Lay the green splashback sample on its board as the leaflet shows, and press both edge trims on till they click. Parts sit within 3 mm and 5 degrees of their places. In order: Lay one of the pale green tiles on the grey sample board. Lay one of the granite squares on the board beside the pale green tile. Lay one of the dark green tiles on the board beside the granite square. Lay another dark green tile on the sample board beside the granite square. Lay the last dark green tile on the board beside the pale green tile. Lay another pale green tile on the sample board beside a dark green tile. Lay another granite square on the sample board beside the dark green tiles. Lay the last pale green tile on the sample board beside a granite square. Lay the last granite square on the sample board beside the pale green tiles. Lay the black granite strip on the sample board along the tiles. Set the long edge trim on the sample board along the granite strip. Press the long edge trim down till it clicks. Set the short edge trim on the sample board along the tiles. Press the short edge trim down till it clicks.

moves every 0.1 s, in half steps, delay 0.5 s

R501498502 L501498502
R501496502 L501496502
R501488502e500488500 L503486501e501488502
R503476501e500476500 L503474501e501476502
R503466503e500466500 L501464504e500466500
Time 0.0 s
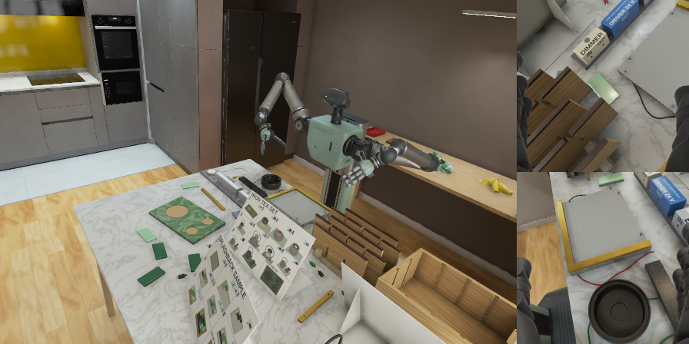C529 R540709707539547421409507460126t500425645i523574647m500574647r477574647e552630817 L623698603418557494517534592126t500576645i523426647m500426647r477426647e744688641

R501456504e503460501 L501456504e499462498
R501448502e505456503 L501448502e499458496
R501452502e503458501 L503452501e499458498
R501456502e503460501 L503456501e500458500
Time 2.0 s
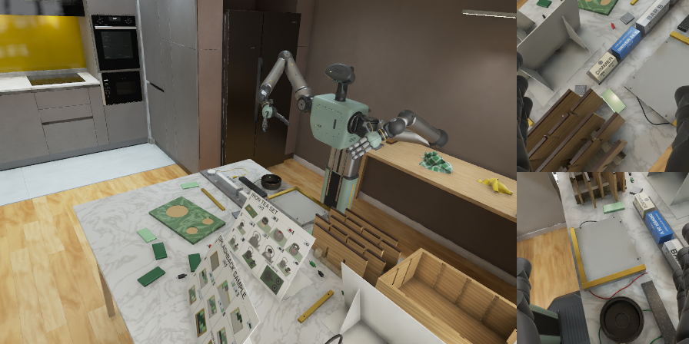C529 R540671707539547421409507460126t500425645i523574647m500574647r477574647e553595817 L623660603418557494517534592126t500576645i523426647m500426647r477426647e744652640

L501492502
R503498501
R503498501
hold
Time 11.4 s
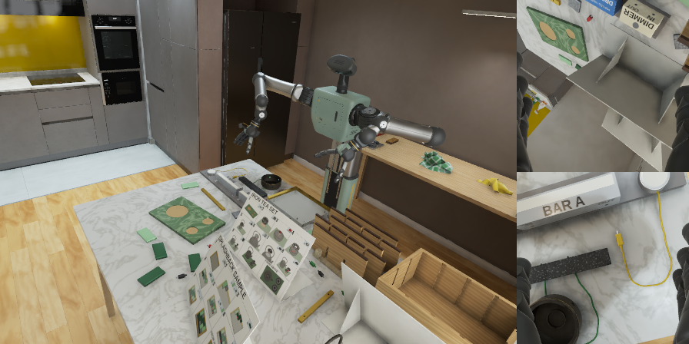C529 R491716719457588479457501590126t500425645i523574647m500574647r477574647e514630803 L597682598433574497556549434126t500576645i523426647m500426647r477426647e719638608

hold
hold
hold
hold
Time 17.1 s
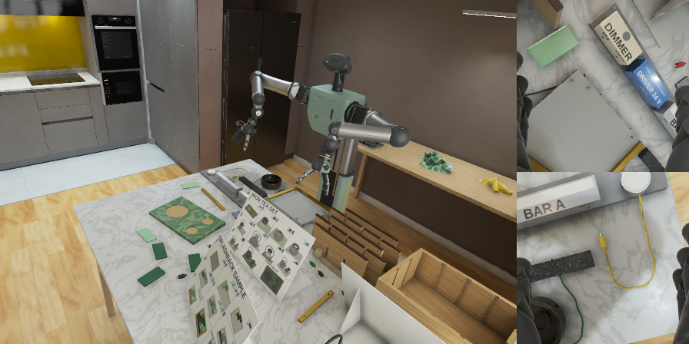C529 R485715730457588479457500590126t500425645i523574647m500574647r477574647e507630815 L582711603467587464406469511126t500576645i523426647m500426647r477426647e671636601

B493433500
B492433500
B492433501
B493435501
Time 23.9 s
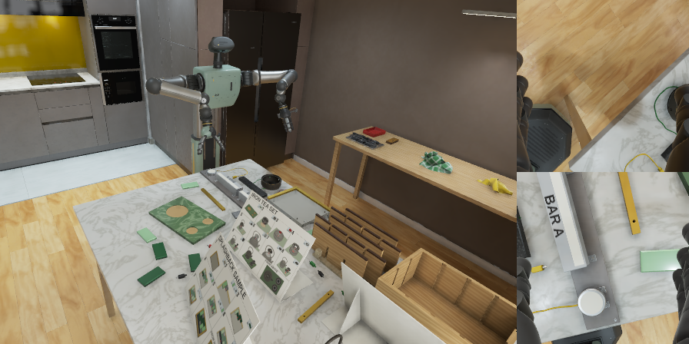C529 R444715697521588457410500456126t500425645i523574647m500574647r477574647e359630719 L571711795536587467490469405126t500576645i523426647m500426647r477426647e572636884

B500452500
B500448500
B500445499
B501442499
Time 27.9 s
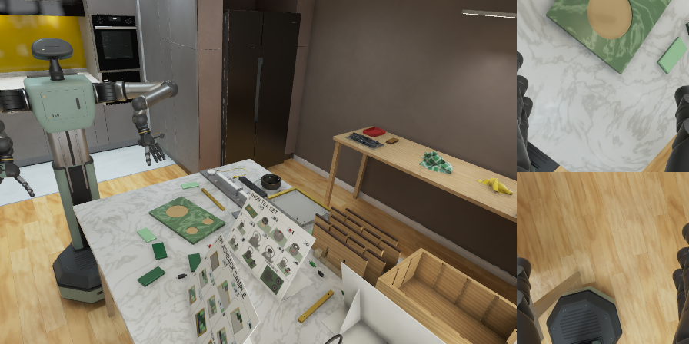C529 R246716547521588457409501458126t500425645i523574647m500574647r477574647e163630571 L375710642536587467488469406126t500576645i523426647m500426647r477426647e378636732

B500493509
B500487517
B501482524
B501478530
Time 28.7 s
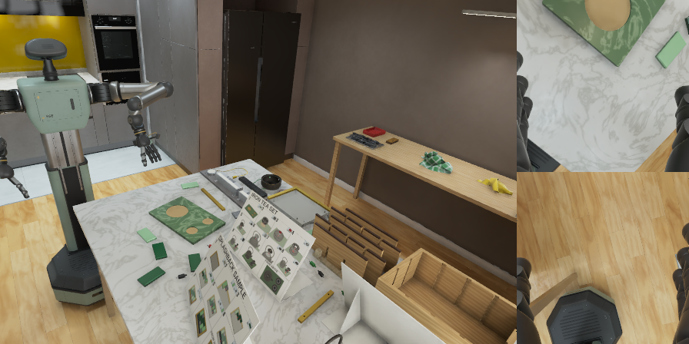C529 R245715543521588458410500456126t500425645i523574647m500574647r477574647e159630564 L371711642536587468490469405126t500576645i523426647m500426647r477426647e371636731

B503456559
B503452564
B503450569
B503447573
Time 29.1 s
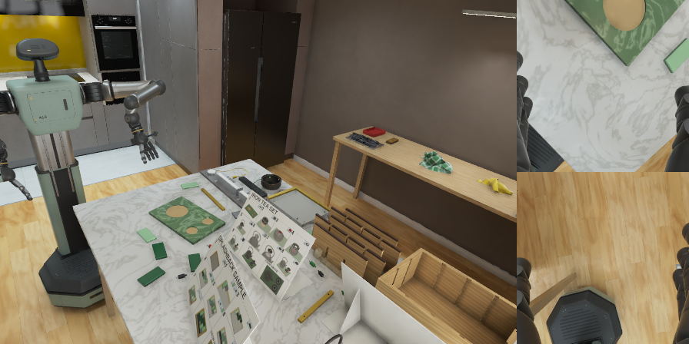C529 R252716538526588460416501446126t500425645i523574647m500574647r477574647e165630550 L366711649540587472501469405126t500576645i523426647m500426647r477426647e357636739

B504445574
B504442577
B504441580
B505440582
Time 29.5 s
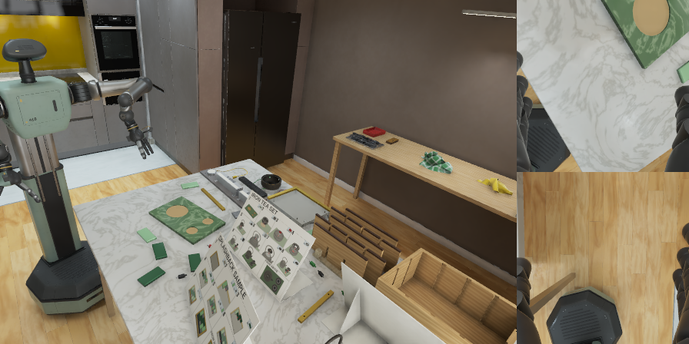C529 R265715532533588465427501432126t500425645i523574647m500574647r477574647e178630528 L358711662544587479517469407126t500576645i523426647m500426647r477426647e333636748

B505439583
B505437584
B505437584
B505438584
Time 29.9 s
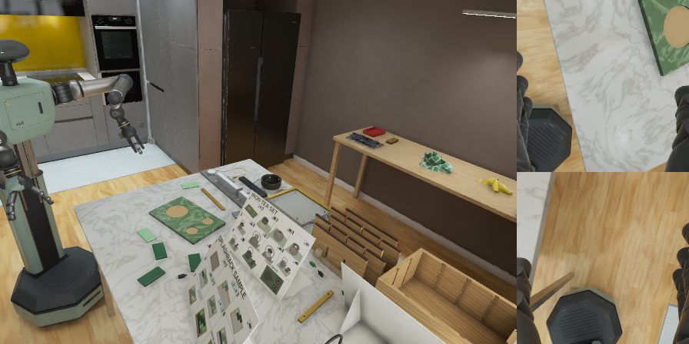C529 R284715527540588474444501417126t500425645i523574647m500574647r477574647e200630504 L344710675548587490538469413126t500576645i523426647m500426647r477426647e301636753

B504440582
B504441580
B504444576
B504445575
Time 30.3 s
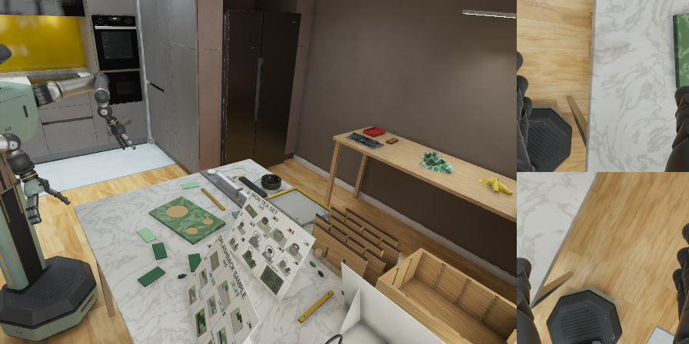C529 R305716527545588485467501406126t500425645i523574647m500574647r477574647e229630484 L327711686549587502559469425126t500576645i523426647m500426647r477426647e265636751

B504448571
B503450567
B503453563
B502457558
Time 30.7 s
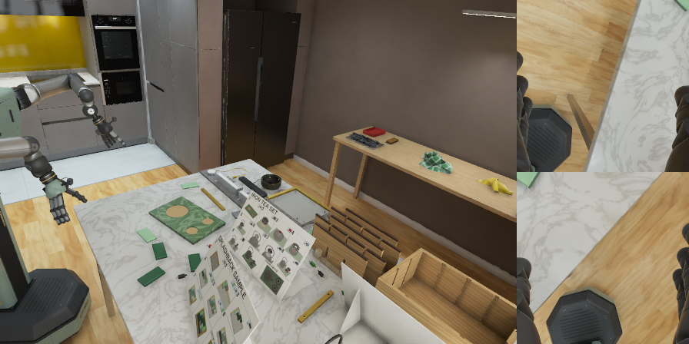C529 R325716532547588497491501400126t500425645i523574647m500574647r477574647e263630472 L306710691547587515576469442126t500576645i523426647m500426647r477426647e230636739

B502461552
B501465548
B501470542
B501474536
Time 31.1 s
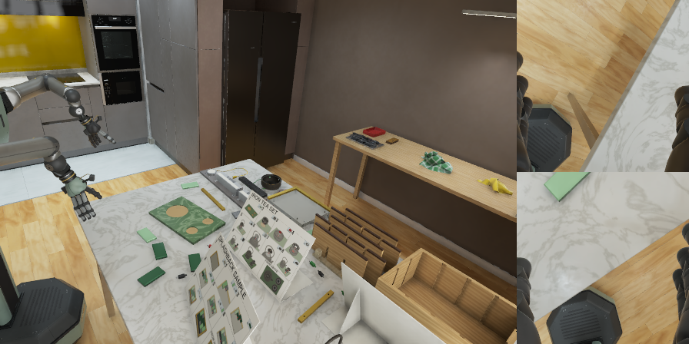C529 R342716542547588507513501401126t500425645i523574647m500574647r477574647e294630468 L289710692542587524586469460126t500576645i523426647m500426647r477426647e204636722

B501479528
B500484522
B500489515
B500493508
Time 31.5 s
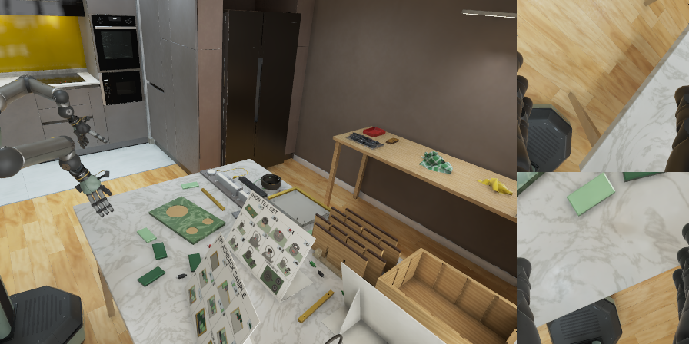C529 R352716550545588515529501404126t500425645i523574647m500574647r477574647e317630470 L275710690538587531592469475126t500576645i523426647m500426647r477426647e186636706

B501496503
B503492500
B507483500
B511473500
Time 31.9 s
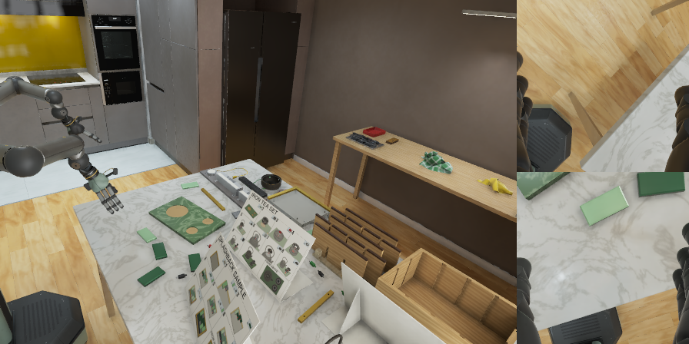C529 R358716556544588519538501408126t500425645i523574647m500574647r477574647e330630473 L268710688535587534594469484126t500576645i523426647m500426647r477426647e178636695

B514465500
B517457500
B519450500
B521444500
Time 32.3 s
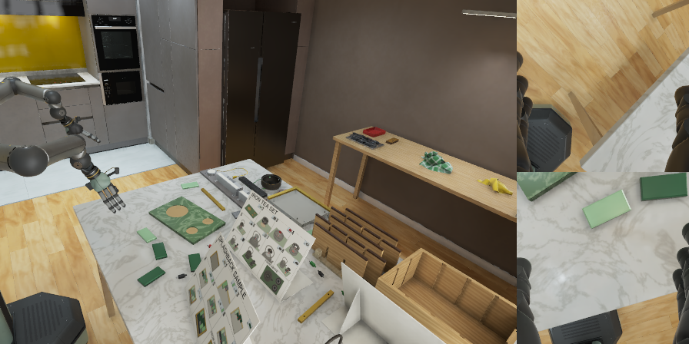C529 R359715557544588519539500408126t500425645i523574647m500574647r477574647e333630473 L267711688534587535594469485126t500576645i523426647m500426647r477426647e178636693

B523440500
B524439501
B525438501
B524439500
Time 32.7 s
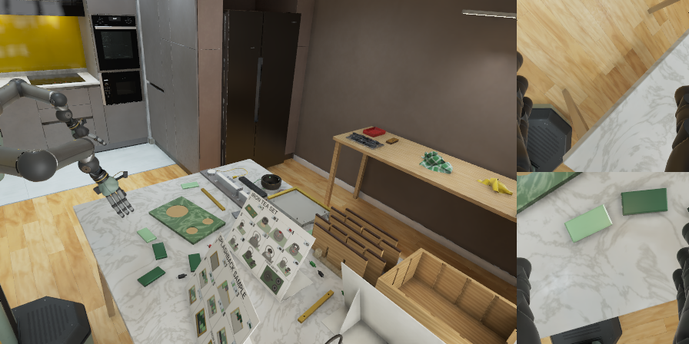C529 R372716548543588519539500408126t500425645i523574647m500574647r477574647e346630464 L281711679534587535594469485126t500576645i523426647m500426647r477426647e192636684

B524439500
B522443500
B521448500
B518455500
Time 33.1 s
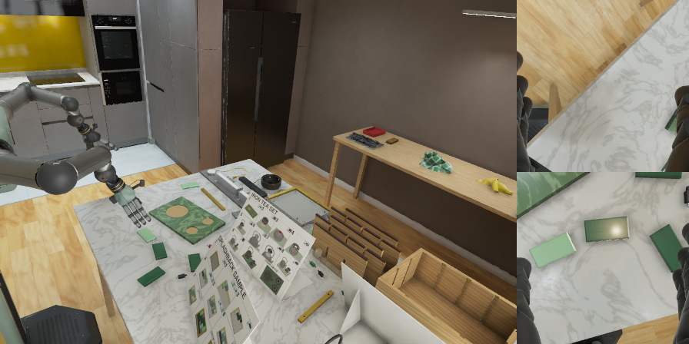C529 R395715533544588519540501408126t500425645i523574647m500574647r477574647e370630449 L303710663534587535594469485126t500576645i523426647m500426647r477426647e214636669

B515462501
B511470500
B508479500
B505488500
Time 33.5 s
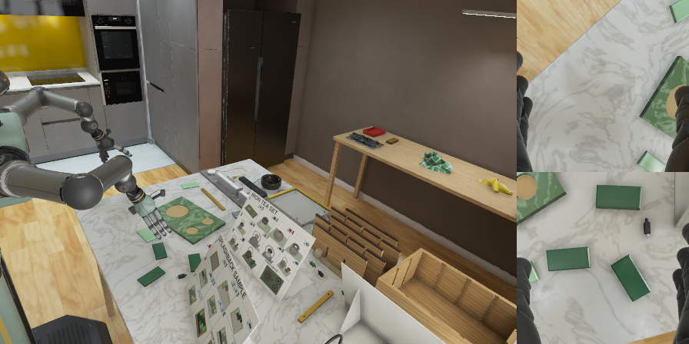C529 R419716517543588520540501408126t500425645i523574647m500574647r477574647e393630433 L328711648534587535594469485126t500576645i523426647m500426647r477426647e238636653

hold
hold
hold
hold
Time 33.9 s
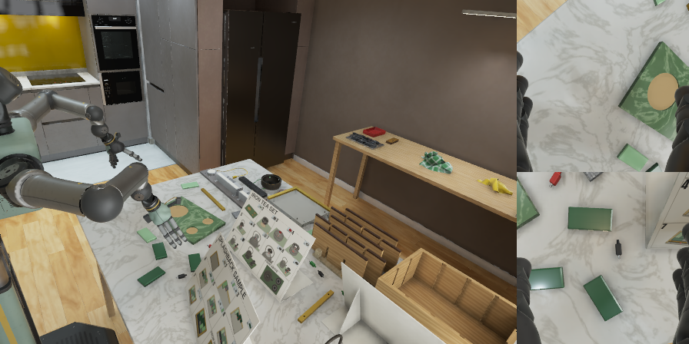C529 R435716507543588520540501408126t500425645i523574647m500574647r477574647e409630424 L343710637534587535594469485126t500576645i523426647m500426647r477426647e252636643

hold
hold
hold
hold
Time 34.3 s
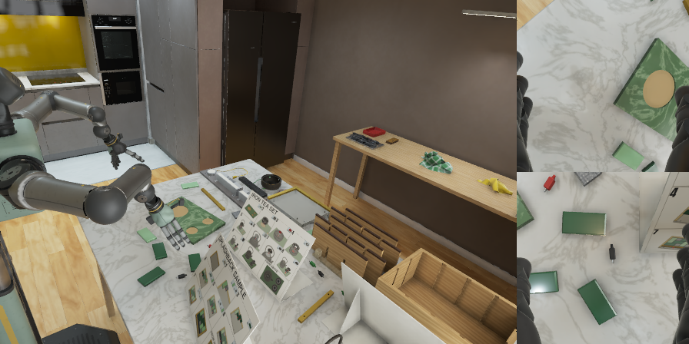C529 R437716505543588520540501408126t500425645i523574647m500574647r477574647e412630422 L345710636534587535594469485126t500576645i523426647m500426647r477426647e255636641

hold
hold
Re503514501
Re503528497
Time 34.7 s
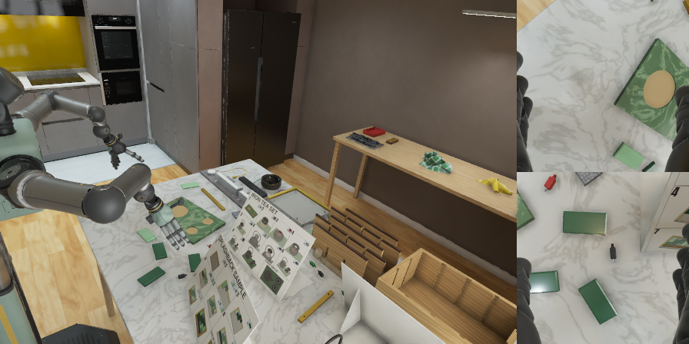C529 R437716505543588519540501408126t500425645i523574647m500574647r477574647e412630422 L345711636534587535594469485126t500576645i523426647m500426647r477426647e256636641

Re503536497
Re504536499
Re501532497
R498498501e503530501
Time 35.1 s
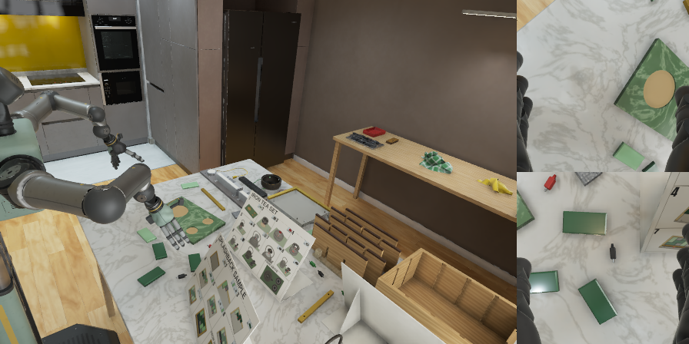C529 R437716505543588519540501408126t500425645i523574647m500574647r477574647e412630422 L345711636534587535594469485126t500576645i523426647m500426647r477426647e256636641

Re503534501
Re503532501
Re502532499
Re501532502
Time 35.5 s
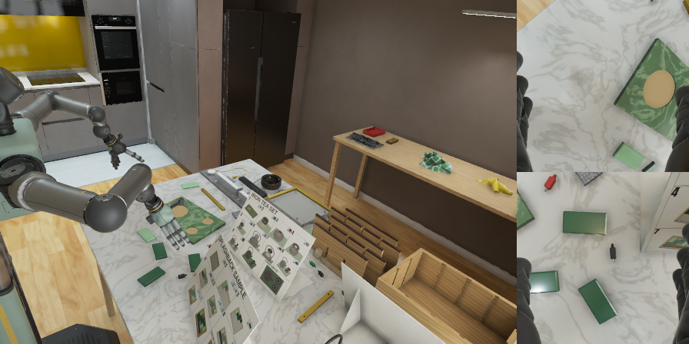C529 R437716505543588519540501408126t500425645i523574647m500574647r477574647e412637420 L345710636534587535594469485126t500576645i523426647m500426647r477426647e256636641

R499490485501496496500
R502480461503490491500
R505466435508484487500
R509458413509478482500
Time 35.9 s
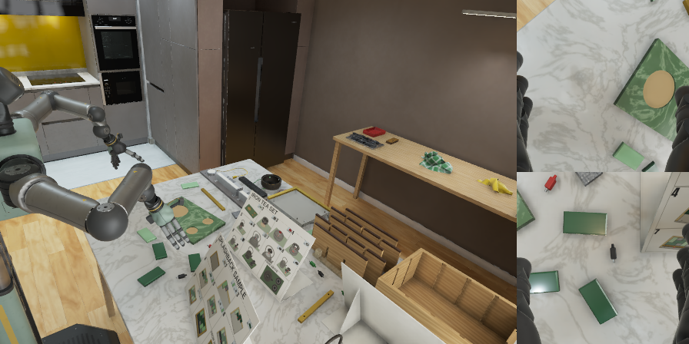C529 R437716505543588519540501408126t500425645i523574647m500574647r477574647e412644420 L345711636534587535594469485126t500576645i523426647m500426647r477426647e256636641

R511452401510476480500
R512452403510474480500
R512450405510474480500
R514450409509474478500
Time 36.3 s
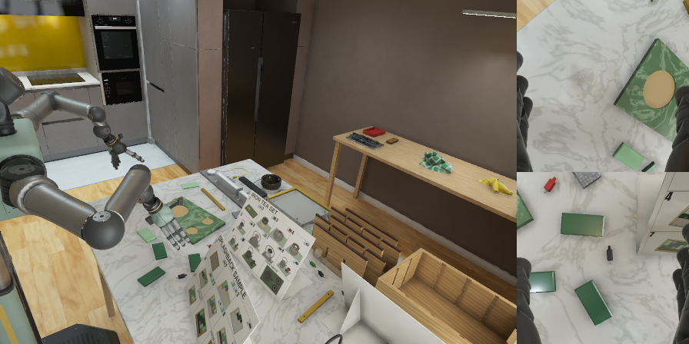C529 R438714502545586521543500410126t500425645i523574647m500574647r477574647e409647414 L346711636534587535594469485126t500576645i523426647m500426647r477426647e256636641

R511462427509482482500e379464454
R504480454508492491500e434438486
R501490478503494497500e474414505
R502492487501496497500e491404518
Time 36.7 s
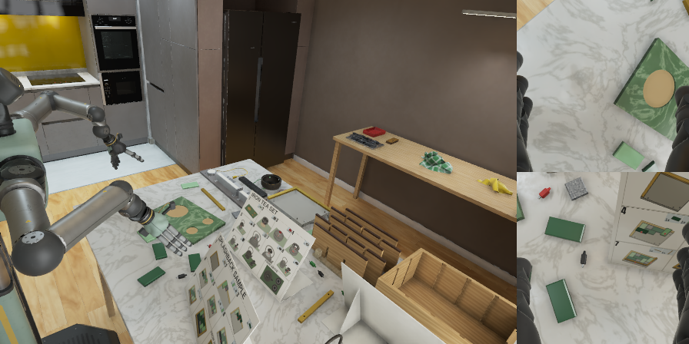C529 R441704482552578535558498419126t500425645i523574647m500574647r477574647e382642386 L345710635534587535594469485126t500576645i523426647m500426647r477426647e255636641

R502492482503498497500e495396529
R500492481503498497500e503386541
R497490486501496496500e516390554
R496492489501494496500e519410555
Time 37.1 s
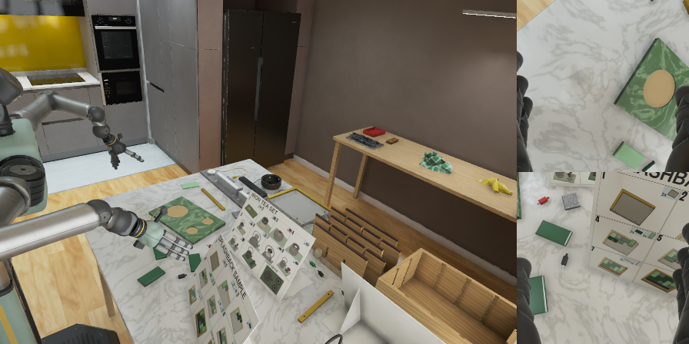C529 R443696466556569547568495427126t500425645i523574647m500574647r477574647e356632375 L345710636534587535594469485126t500576645i523426647m500426647r477426647e256636641

R500494487503496497500e520430552
R502490487503496497500e519440551
R501492483503496495500e521448550
R500492481e523454549
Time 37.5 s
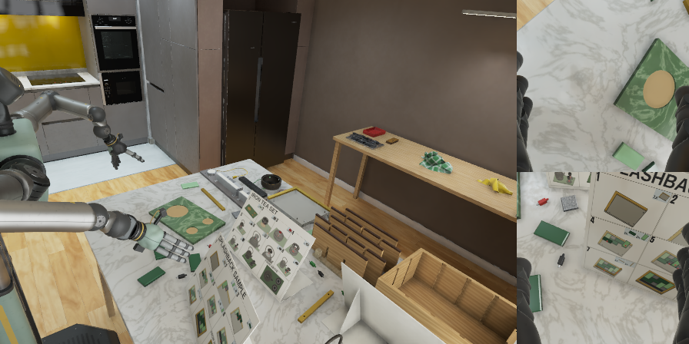C529 R444694463556567549570494428126t500425645i523574647m500574647r477574647e355609381 L346710636534587535594469485126t500576645i523426647m500426647r477426647e256636641

R499492484503496497500e527460550
R501486477503494495500e540456569
R504482463503492491500e561456593
R506476456505490490500e575472597
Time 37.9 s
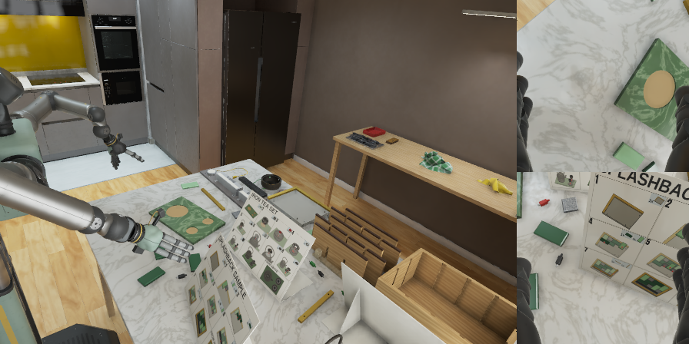C529 R444693461556565551572493431126t500425645i523574647m500574647r477574647e359592393 L345711636534587535594469485126t500576645i523426647m500426647r477426647e256636641

R508476455505488490500e572496577
R509470444506486487500e567516549
R510460423509480482500e556536511
R512456410509478478500e526546459
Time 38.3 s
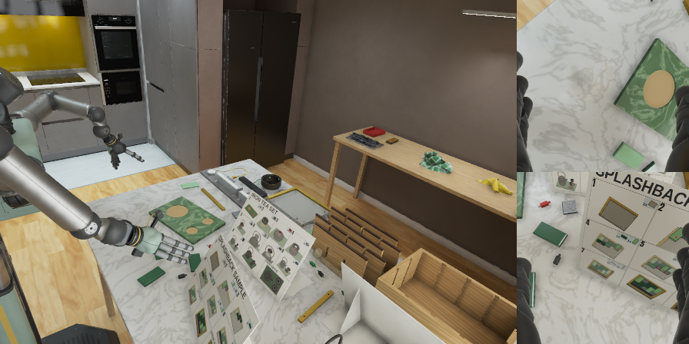C529 R445691457556563554574491434126t500425645i523574647m500574647r477574647e365581406 L345710636534587535594469485126t500576645i523426647m500426647r477426647e256636641

R510458412510478480500e484544417
R508464423509480482500e460538406
R505474446506486487500e459534423
R502484470504492492500e470524449
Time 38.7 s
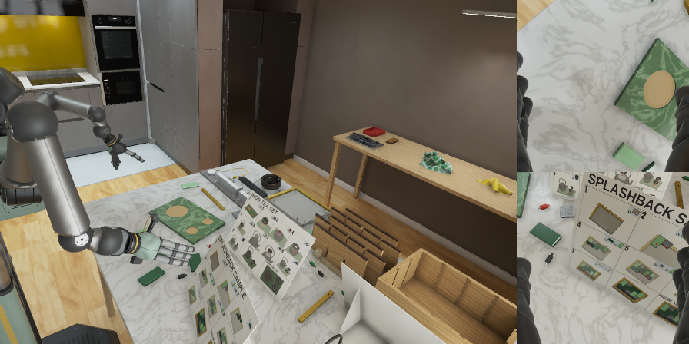C529 R447685447555557561579487441126t500425645i523574647m500574647r477574647e380578424 L345711636534587535594469485126t500576645i523426647m500426647r477426647e256636641

R501492489
R500496500501500497500
hold
hold
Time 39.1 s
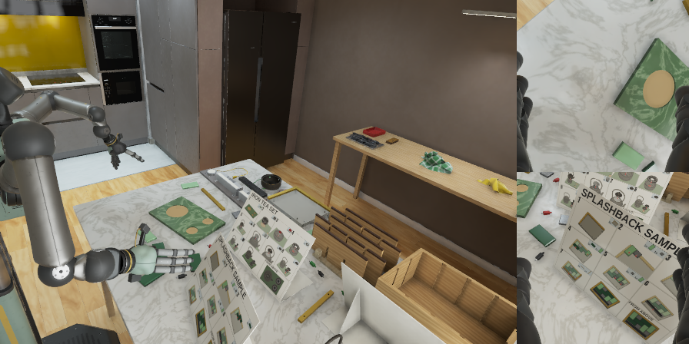C529 R449676429551546573586478454126t500425645i523574647m500574647r477574647e379587410 L345710636534587535594469485126t500576645i523426647m500426647r477426647e256636641

hold
hold
R496496499
hold
